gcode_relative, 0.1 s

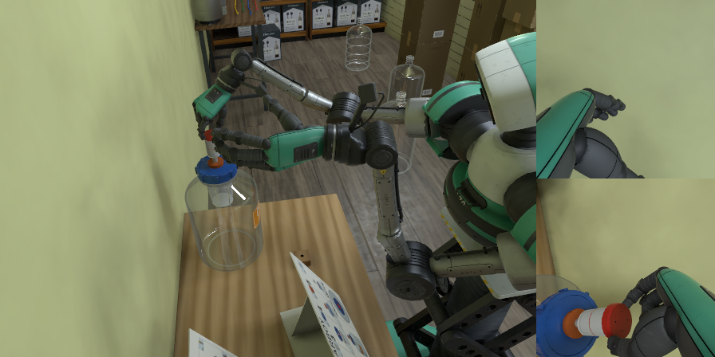R 665 -379 1168, 21 -23 -95, 77 64 1, 24, tips 15 19 124, 15 72 125, 7 45 63, -10 43 56, -22 42 51. L 567 30 1432, 64 -75 16, -77 -63 13, 96, tips 15 12 123, 21 -106 124, 4 -106 125, -13 -107 122, -28 -104 102. Base. Camera 571 617 1763, -5 -78 -62, -99 11 -7

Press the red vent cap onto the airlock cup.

T1 G91 G1 X0.3 Y-0.7 Z-4.4 A0.0 B0.0 C0.0 S9.1
